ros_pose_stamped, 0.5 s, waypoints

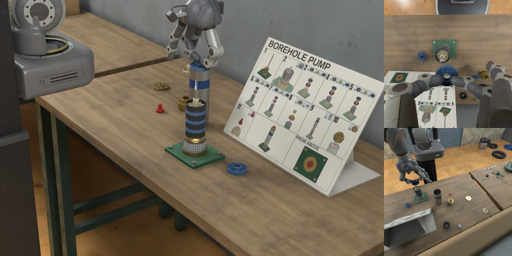R 418 -162 253, 1 0 -100, 6 100 0, 16, tips 0 -23 158, 30 96 176, 0 16 160, -30 103 174. Base. Camera -523 -1358 806, 55 71 -44, 80 -60 2
pose: {position: {x: 0.4182, y: -0.1618, z: 0.2531}, orientation: {x: 0.029, y: 1.000, z: 0.002, w: 0.004}}
gripper: {position: 0.0156}
thumb: {thumb_x: 0.0000, thumb_y: -0.0230, thumb_z: 0.1581}
index: {index_x: 0.0303, index_y: 0.0956, index_z: 0.1758}
middle: {middle_x: 0.0000, middle_y: 0.0160, middle_z: 0.1599}
ring: {ring_x: -0.0303, ring_y: 0.1028, ring_z: 0.1735}
base: {forward: 0.0000, left: 0.0000, turn_left: 0.000}

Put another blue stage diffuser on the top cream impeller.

pose: {position: {x: 0.3932, y: -0.1810, z: 0.2474}, orientation: {x: 0.030, y: 1.000, z: 0.000, w: 0.001}}
gripper: {position: 0.0005}
thumb: {thumb_x: 0.0000, thumb_y: -0.0195, thumb_z: 0.1562}
index: {index_x: 0.0303, index_y: 0.0954, index_z: 0.1759}
middle: {middle_x: 0.0000, middle_y: 0.0103, middle_z: 0.1570}
ring: {ring_x: -0.0303, ring_y: 0.1079, ring_z: 0.1700}
base: {forward: -0.0001, left: 0.0000, turn_left: 0.000}
